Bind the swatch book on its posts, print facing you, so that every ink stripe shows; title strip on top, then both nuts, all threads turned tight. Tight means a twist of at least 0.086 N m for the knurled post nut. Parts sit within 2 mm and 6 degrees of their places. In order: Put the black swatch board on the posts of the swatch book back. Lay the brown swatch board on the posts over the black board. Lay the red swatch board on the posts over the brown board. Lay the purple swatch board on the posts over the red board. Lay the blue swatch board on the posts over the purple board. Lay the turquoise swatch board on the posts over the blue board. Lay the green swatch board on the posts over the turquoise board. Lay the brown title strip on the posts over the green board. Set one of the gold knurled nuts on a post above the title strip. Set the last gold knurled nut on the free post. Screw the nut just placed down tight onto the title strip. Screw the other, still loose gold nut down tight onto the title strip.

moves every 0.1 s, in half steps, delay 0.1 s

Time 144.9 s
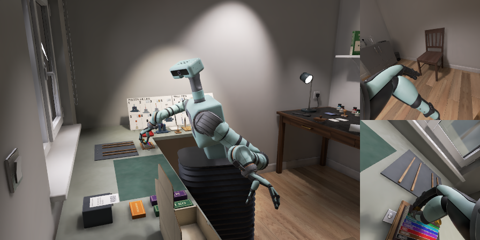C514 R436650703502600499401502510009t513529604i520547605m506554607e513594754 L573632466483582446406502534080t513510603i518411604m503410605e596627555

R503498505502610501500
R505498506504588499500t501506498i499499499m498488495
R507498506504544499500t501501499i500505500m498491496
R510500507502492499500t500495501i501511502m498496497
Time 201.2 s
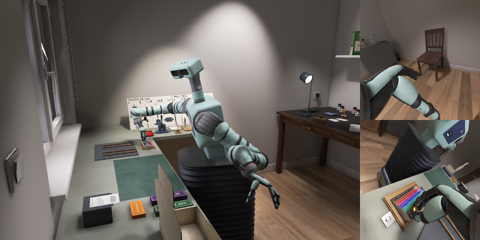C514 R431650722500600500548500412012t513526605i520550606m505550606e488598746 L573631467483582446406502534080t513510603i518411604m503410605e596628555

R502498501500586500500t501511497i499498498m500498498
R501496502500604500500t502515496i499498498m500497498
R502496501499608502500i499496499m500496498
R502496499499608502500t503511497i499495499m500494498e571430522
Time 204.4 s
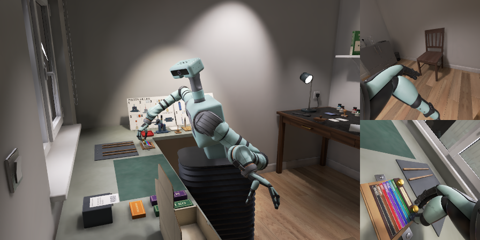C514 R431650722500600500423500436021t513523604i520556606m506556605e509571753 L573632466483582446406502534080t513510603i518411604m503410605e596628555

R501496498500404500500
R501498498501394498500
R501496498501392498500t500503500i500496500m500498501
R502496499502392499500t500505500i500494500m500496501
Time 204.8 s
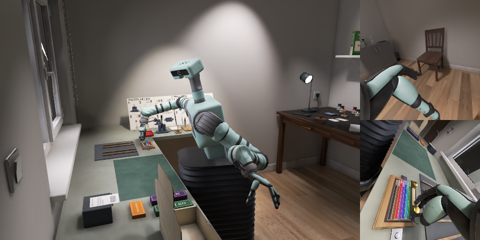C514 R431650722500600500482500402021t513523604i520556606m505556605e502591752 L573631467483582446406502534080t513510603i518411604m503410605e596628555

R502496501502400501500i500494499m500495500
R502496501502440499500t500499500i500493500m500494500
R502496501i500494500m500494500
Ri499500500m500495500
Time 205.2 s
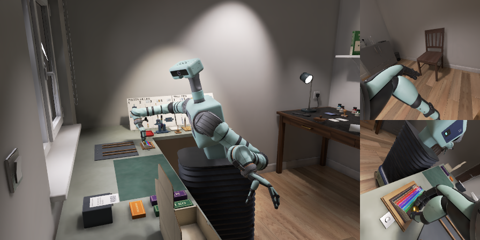C514 R430650722500600499548499412013t513525605i521550606m506551605e488597746 L573631466483582446406502534080t513510603i518411604m503410605e596628555

R504496501502508501500t500506499i499499499m500499499
R502498501500546500500t500510498i499497498m500498498
R501498502500586500500t501513497i499495498m499496497
R504498501500604500500i499495498
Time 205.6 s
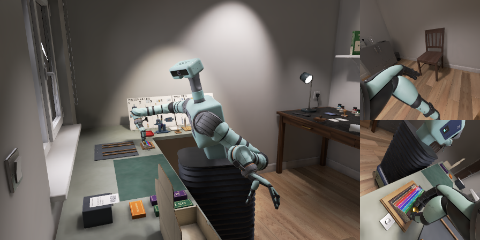C514 R431650722500600500526500403011t512525604i520548605m506549605e495595750 L573632466483582446406502534080t513510603i518411604m503410605e596628555

R504496501500608500500i499494498m499494497
R502496501501608502500e567424521
R502498501501604502500 Le504494501
R502498501499584502500
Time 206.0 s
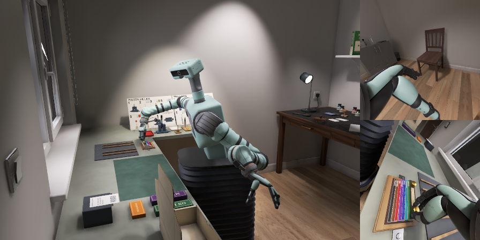C514 R431650722501600501456501410009t512527604i521548605m505550605e507585754 L573631467483582446406502534080t513510603i518411604m503410605e596628555

R501496502499564502500
R501498502499556502500e485420481
R502500499500554500500
R503500497500552500500
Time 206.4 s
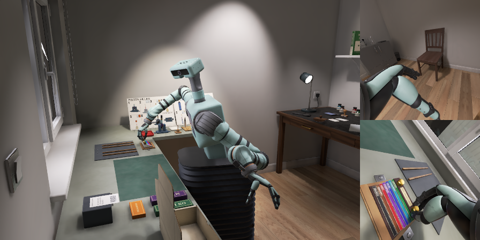C514 R431650722501600501413501451009t513528604i521549605m505549605e507563751 L573632466483582446406502534080t513510603i518411604m503410605e596627555

R503498497499550502500
R502498499499548502500e512516508
R502498501499550502500e512526510
R502498499500564500500e504532509
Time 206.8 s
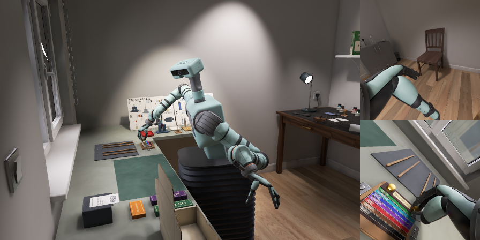C514 R431650722501600501402501482009t512528604i521549605m504550605e508564751 L573632467483582446406502534080t513510603i518411604m503410605e596627555

R502498501500586500500i497493498e493556510
R501498502499602502500
R502498499501606502500
R503498497502580501500t500505498i499495498m500498499
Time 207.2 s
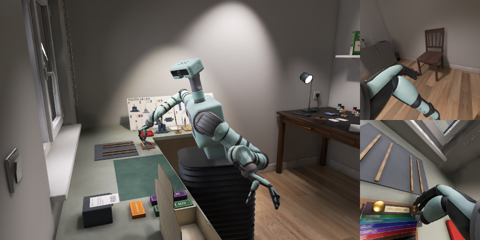C514 R431650722500600499415500552009t514527604i520550606m505548605e505584753 L573632466483582446406502534080t513510603i518411604m503410605e596627555

R501498496502538501500t499500500i501499500m500501500
R502498499500486500500t499500500i501501500m500502500
R504496501501434498500t500499500i501502500m500502500
R503496503500404500500t500499500i500503500m500502500
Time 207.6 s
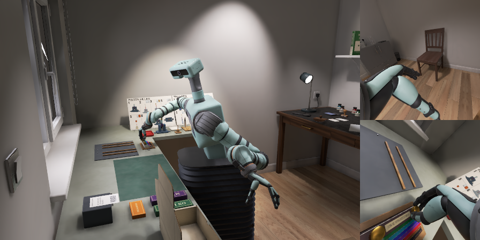C514 R430650722500600500427500568012t513525604i521550606m504550605e504587753 L573632467483582446406502534080t513510603i518411604m503410605e596627555

R502498499500394500500t500498499i500503499m500503500e526398495
R502496494500404500500t500497500i500503499m500504500e515436492
R501496498498426501500t500498500i500503499
R499496498498442501500
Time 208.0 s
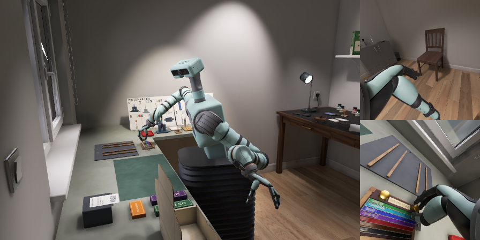C514 R431650722501600501400501495018t513523604i521554605m504554605e509566752 L574632467483582446406502534080t513510603i518411604m503410605e596627555

R498496499500448500500i500502500m500501500
R500496500500450500500i499501500e489492495
R499496502500450500500m501501500e497510503
R499496502499446502500e511544513
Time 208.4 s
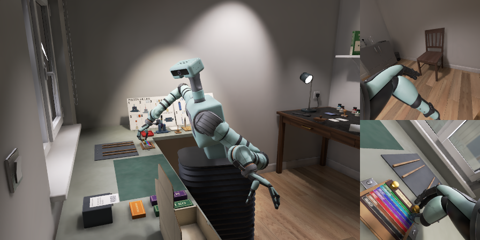C514 R431650722501600501410501456021t513523604i521556605m504555605e507564751 L573632466483582446406502534080t513510603i518411604m503410605e596627555

R501494498498444501500
R503496497498438499500e514598517
R503498497501418498500
R503498497501400498500
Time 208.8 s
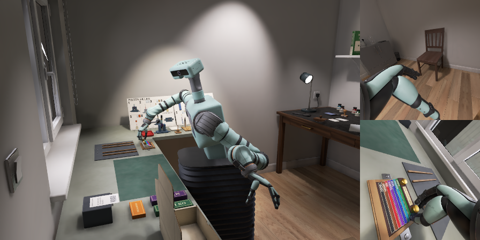C514 R431650723500600500440500420021t513523604i520557605m505556605e509584754 L573632467482582446406502534080t513510603i518411604m503410605e596627555

R501496498500392500500
R501496498500392500500
R501496498502394499500
R502496501502408499500
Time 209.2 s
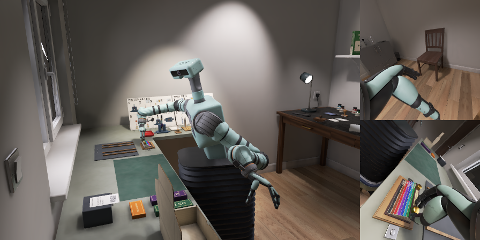C514 R431650722499600499517499402021t513523604i520557605m505556605e493597749 L573631467483582446406502534080t513510603i518411604m503410605e596627555

R501496502502448499500
hold
R506496502502498499500
R504496501502500501500
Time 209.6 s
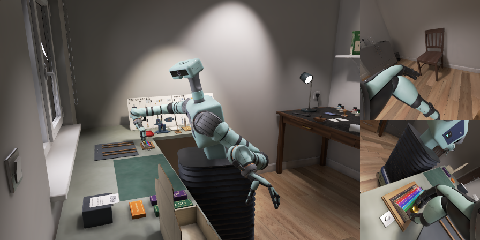C514 R430650722500600500549500413021t513523604i520557605m505556605e488598746 L573631466483582446406502534080t513510603i518411604m503410605e596627555

hold
hold
R502498501t500504500i500497500m500497500
R502498501500502500500t500505500i500496500m500496500
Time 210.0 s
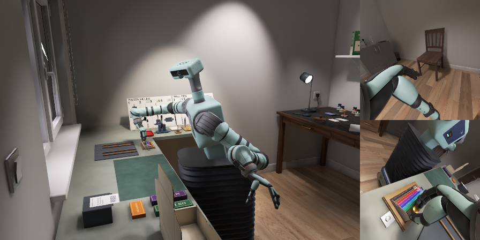C514 R430650722500600500549500413020t513523604i520556605m505555605e488598746 L573631467483582446406502534080t513510603i518411604m503410605e596627555

Rm500496500
Rt500504500i500496500m500496500
Rt500499500i500496500m500496500
R502496499500508500500i500496500m500498500
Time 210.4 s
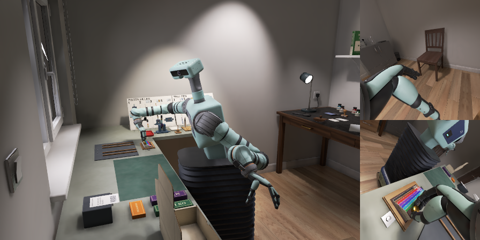C514 R430650722500600500548500412013t512526605i520552605m505551605e488598746 L573631467483582446406502534080t513510603i518411604m503410605e596627555

R502498499500546500500t500502500i499500500m500499500
R502498499502586501500t501508498i499500499m500499499
R504496501500602500500t501512497i499498499m500497498
R504496501499606502500t502513496i500496499m500496498
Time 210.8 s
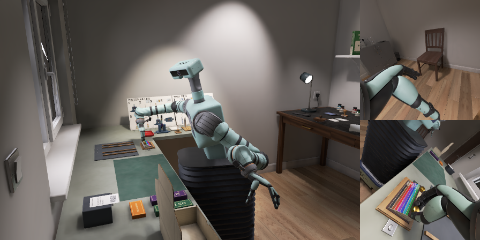C514 R431650722501600501506501400012t512527604i519551605m506551605e495596750 L573631467483582446406502534080t513510603i518411604m503410605e596627555

R502496501499608502500t503511497i500495499m499495498
R502496501499606502500t503509497e551410513 Le498500499
R501496498499586502500i499494498m499494498
R501496498499568502500
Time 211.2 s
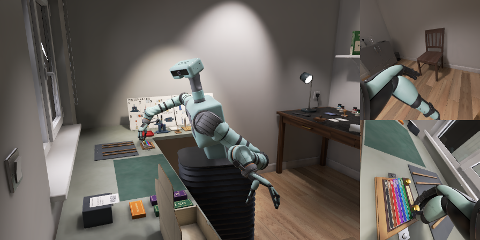C514 R431650723501600501433501426010t512529604i521552605m505551605e510581754 L573631467483582446406502534080t513510603i518411604m503410605e596627555

R502496501501562502500e485414481
R503496497500556500500
R502498492498550499500
R503498497499550502500
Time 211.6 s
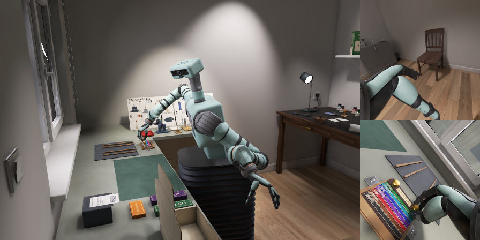C514 R431650722501600501406502467009t512529604i521552605m504549605e508563751 L573632466483582446406502534080t513510603i518411604m503410605e596627555

R502496499499550502500e514524510
R501496498499554502500e515542513
R501496498500576500500e501556511
R500496500502598501500
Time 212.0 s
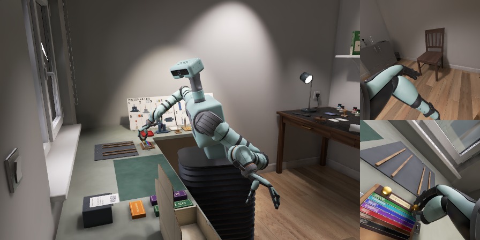C514 R431650722501600500401501514009t513529604i521552605m504549605e510572753 L573632467483582446406502534080t513510603i518411604m503410605e596627555

R501496498501606502500
R499496496501600502500t501506498i498495498m500498499
R499496496502562501500t500502500i499498500m500499500
R499496498502514501500t499500500i500501500m500501500
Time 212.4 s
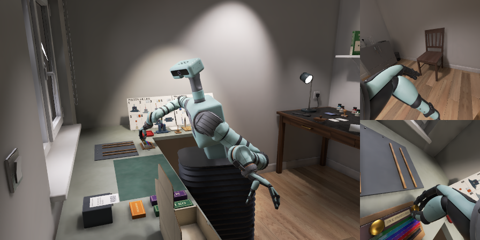C514 R431650722500600500431500572010t513528604i520552605m504549605e503589753 L573632467483582446406502534080t513510603i518411604m503410605e596627555

R502496501500458500500t500499500i501502500m500502500
R504496501500414500500t501499500i501503500m500503500
R502496501500396500500t501499499i500503500m500503500e532392499
R501496498500394500500t500498500i500503500m500503500e515406490
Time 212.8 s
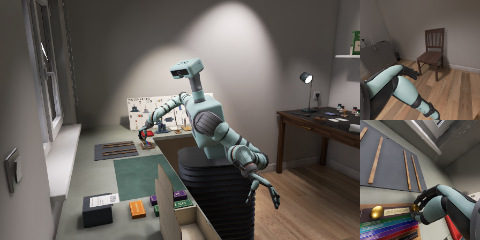C514 R431650723501600500404501528014t513526604i521555605m504551605e509574753 L574632467483582446406502534080t513510603i518411604m503410605e596627555

R499494496500414500500
R499496498498438499500t500499500
R501496498498448499500
R501496498499452502500i500499500
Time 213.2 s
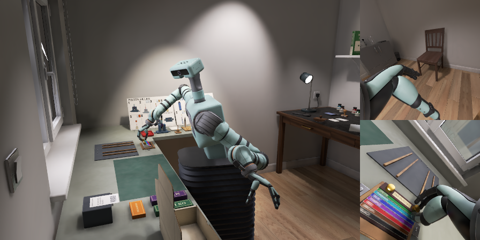C514 R431650722501600501404502474018t513525604i521557605m504554605e508564751 L573632467483582446406502534080t513510603i518411604m503410605e596627555

R501496502499452502500
R501496504500450500500e498516506
R500494500500448500500
R499496496498448501500t500499500m500501500
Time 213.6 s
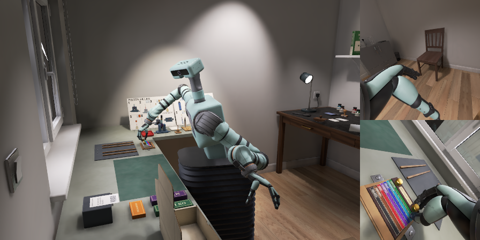C514 R431650723500600501420501440017t513525604i521556605m504554605e508569752 L573632466483582446406502534080t513510603i518411604m503410605e596627555

R503498497498438499500i499500500m501502500
R502498499501416498500t500498501
R501498498500398500500
R501496498500392500500
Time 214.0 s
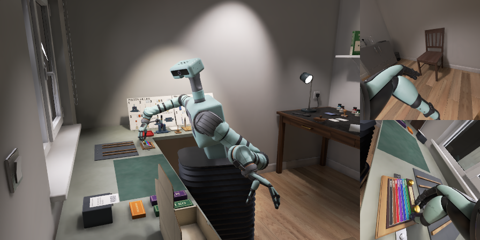C514 R431650722500600500460500408020t513523604i520556605m505555605e508584754 L574631467482582446406502534080t513510603i518411604m503410605e596627555

R501496498501392498500t500505500i500495500m500496501
R502496499502394499500t500506500
R502494501502416499500t500506500i500495500m500496500
R502494501502458499500t500500499i500495500m500494500
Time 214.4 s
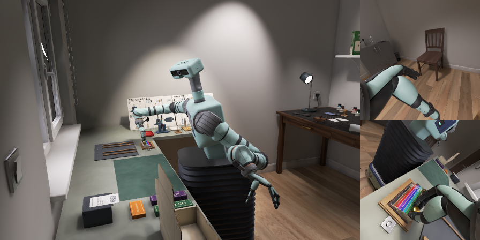C514 R431650722500600499544499410013t513526605i520551605m505552606e489597747 L573631467483582446406502534080t513510603i518411604m503410605e596627555

Ri500495500m500494500
Rt500502500i500499500m500499500
R503498503502522501500t500508499i499499499m500500499
R502498501502564501500t501514497i499498499m500499498
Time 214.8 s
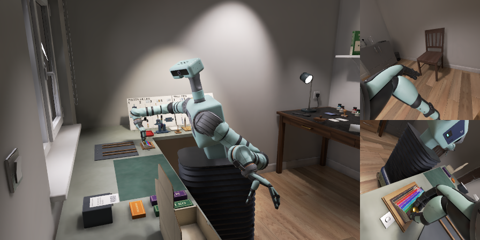C514 R431650722500600500542500409012t513525605i520549606m505550606e489597747 L573632466483582446406502534080t513510603i518411604m503410605e596627555

R502498501500596500500t501515495i499495498m500496497
R504496501500606500500t502513496m500494497
R504496501500608500500i499494498
R502496501501608502500m499493497
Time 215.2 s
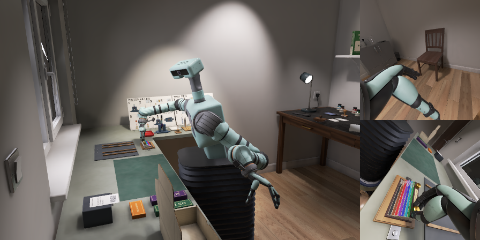C514 R431650722501600501467501405010t512528604i520549605m506551605e505589753 L573631467483582446406502534080t513510603i518411604m503410605e596627555

R500496500501600502500e540408507
R501496498499578502500
R502496501499564502500
R501498502501560502500e483418479
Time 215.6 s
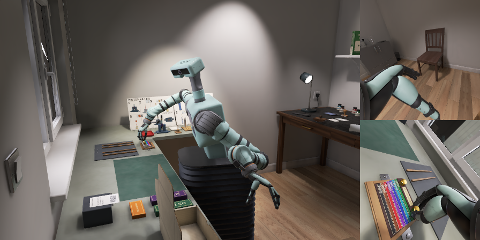C514 R431650723501600501418501443009t513528604i521550606m505551605e509568753 L574632467483582446406502534080t513510603i518411604m503410605e596627555

R503498497500554500500
R504500495498550499500
R502496499499550502500
R502496501499550502500e514528510
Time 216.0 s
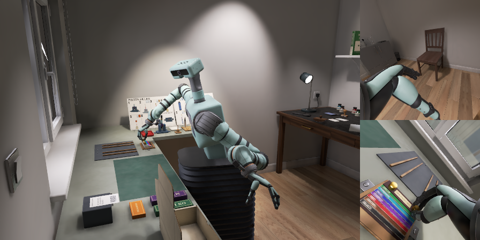C514 R431650722501600501402501480009t513529604i521550606m505551605e508564751 L573632466483582446406502534080t513510603i518411604m503410605e596627555

R502498501500562500500e513546514
R502498499502586501500
R500498500501602502500
R500498500501606502500t502510497i498492497
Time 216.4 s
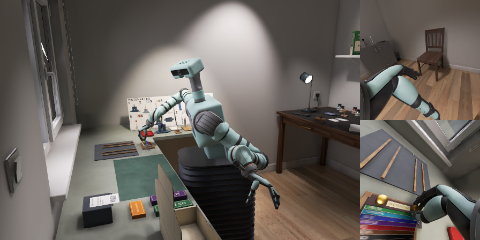C514 R431650722501600500405501532009t513529604i521551606m505550605e509573753 L573632466483582446406502534080t513510603i518411604m503410605e596627555

R501496498502586501500t501506498i499496498m500497499
R501496498502542501500t500501500i500499500m500501500
R502498499500492500500t499500500i500502501m500502501
R504498501501438498500t500500499i500503500m500503500
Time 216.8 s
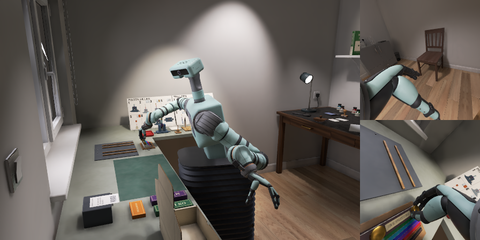C514 R430650722500600500430500571011t513527605i521550606m505550605e503590753 L573632467483582446406502534080t513510603i518411604m503410605e596627555

R504496501501404498500t500499500i500503500m500503500
R502496501500392500500t500498500i500503500m500503500e524388495
R501496498498402499500t500496500i499504500m500503500e508412488
R499496496498426499500i499503499m500503500
